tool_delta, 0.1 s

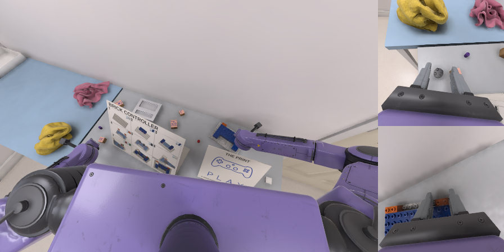R 327 734 299, 35 82 46, 79 1 -62, 40. L -539 684 216, -56 72 41, 60 0 80, 48. Base. Head 8 64. Camera 766, 0 90 44, 100 0 0

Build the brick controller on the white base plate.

R506500492 L493498517502491497500
